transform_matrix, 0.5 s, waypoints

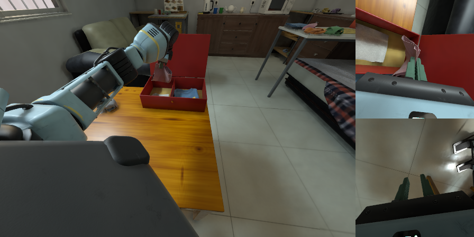R 427 -269 487, 2 7 -100, -96 27 0, 30. L 658 698 728, 5 52 -85, 64 64 43, 3. Base. Head 50 45. Camera 259 62 1015, 45 54 -71, 77 -64 0
right matrix: -0.266 -0.964 0.016 0.427 -0.961 0.267 0.066 -0.269 -0.068 0.002 -0.998 0.487; gripper: 0.030
left matrix: -0.769 0.637 0.051 0.658 0.565 0.641 0.520 0.698 0.298 0.429 -0.853 0.728; gripper: 0.003
base: 0.000 0.000 0.000
head: 0.874 0.787

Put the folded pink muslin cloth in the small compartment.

right matrix: -0.266 -0.964 0.016 0.427 -0.961 0.267 0.066 -0.269 -0.068 0.002 -0.998 0.486
left matrix: -0.777 0.626 0.073 0.667 0.559 0.632 0.537 0.706 0.290 0.458 -0.840 0.676; gripper: 0.001
base: 0.000 0.000 0.001
